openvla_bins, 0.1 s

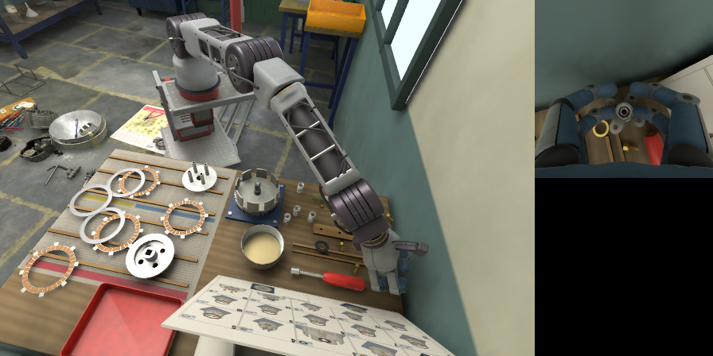R 297 225 589, 53 70 47, -43 70 -56, 15, tips 18 -16 131, 18 15 131, -18 19 133, -18 -19 133. Camera 626, 5 -63 -77

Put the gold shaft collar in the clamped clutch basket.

126 134 129 124 129 126 30 128 128 128 128 128 128 128 128 128 128 128 128
